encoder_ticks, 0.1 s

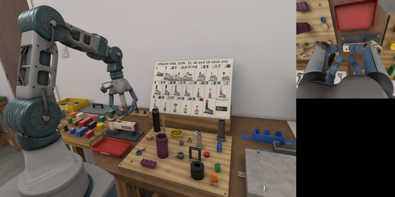R joints -58 67 15 107 11 58 -51, 503 47 145, -1 -10 -100, 83 55 -6, 31, tips 0 -25 157, 25 0 157, 0 25 157, -25 0 157. Torso joints 569. Base. Camera -156 -351 446, 88 37 -31, 35 -93 -11
1385,2809,2216,3260,2169,2706,1466,31,0,-25,157,25,0,157,0,25,157,-25,0,157,569,0,0,2048

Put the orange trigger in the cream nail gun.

1424,2872,2170,3314,2154,2695,1417,31,0,-25,157,25,0,157,0,25,157,-25,0,157,568,0,0,2048
